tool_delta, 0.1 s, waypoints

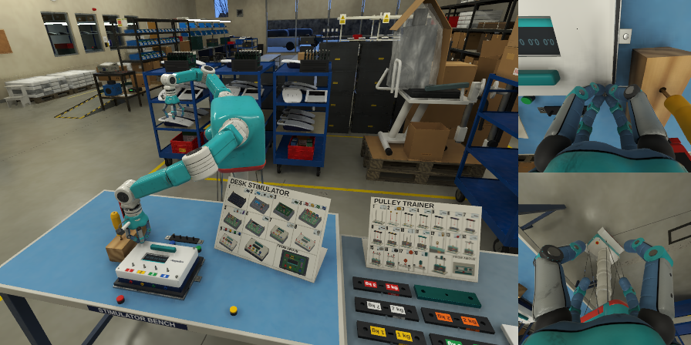R -536 478 1739, 1 100 0, 99 -1 15, 72, tips 0 -43 123, 43 0 123, 0 43 123, -43 0 123. L -473 719 864, -1 100 1, -84 0 -54, 6, tips 0 10 123, 9 0 124, 0 -9 124, -10 0 124. Base. Camera 800, -1 45 89, 100 2 0

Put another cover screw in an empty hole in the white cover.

R500500500500499500499t500500499i500500499m500502500r500500500 L500500501500500500504t500503500i503500500m500497500r497500500 B501500501
